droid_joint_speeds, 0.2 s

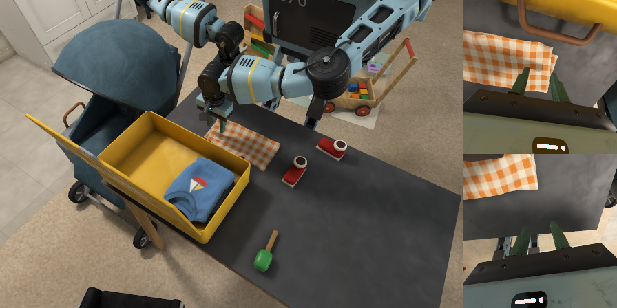R joints 80 45 -100 135 53 -84 87, 270 -165 87, 0 0 -100, 12 -99 0, 42. L joints 86 -12 -101 64 -109 75 80, 409 -133 49, 0 0 -100, -2 -100 0, 41. Torso joints 459. Base. Camera 927 246 806, -48 -30 -82, -53 85 0

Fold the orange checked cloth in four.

[-0.07, 0.02, 0.07, 0.01, -0.02, -0.04, 0.30, 0.62, -0.07, -0.04, -0.03, -0.12, -0.04, -0.08, -0.01, 0.62, 0.000, 0.000, 0.000, 0.00]
